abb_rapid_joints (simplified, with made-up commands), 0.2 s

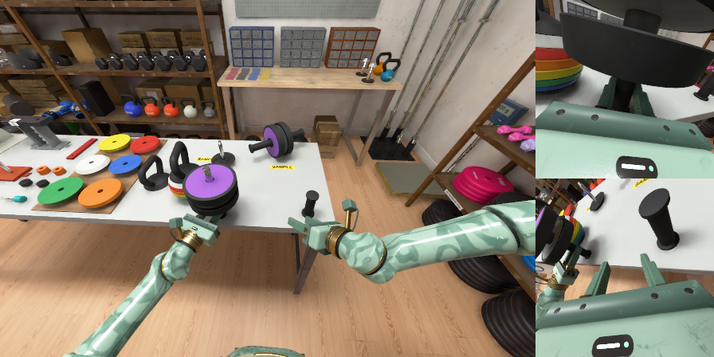R joints 87 41 -127 126 -2 -56 -33, 439 -69 76, 67 55 -50, 38 -83 -41, 54. L joints -5 24 -18 104 -136 -6 -22, 496 194 52, 94 -33 1, -33 -94 -1, 29. Torso joints 367. Base. Head 4 45. Camera 136 5 546, 71 5 -71, 7 -100 0
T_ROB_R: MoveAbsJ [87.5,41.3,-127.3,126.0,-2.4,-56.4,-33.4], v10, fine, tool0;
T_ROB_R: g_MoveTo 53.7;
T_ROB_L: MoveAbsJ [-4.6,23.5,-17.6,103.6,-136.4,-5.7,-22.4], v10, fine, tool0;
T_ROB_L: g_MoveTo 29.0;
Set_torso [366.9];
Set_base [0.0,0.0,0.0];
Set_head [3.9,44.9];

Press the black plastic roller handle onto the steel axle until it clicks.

T_ROB_R: MoveAbsJ [88.1,43.0,-127.3,125.1,2.9,-57.6,-44.7], v200, fine, tool0;
T_ROB_L: MoveAbsJ [-4.8,23.4,-17.4,103.6,-136.6,-5.1,-22.6], v20, fine, tool0;
T_ROB_L: g_MoveTo 1.1;
Set_torso [365.7];
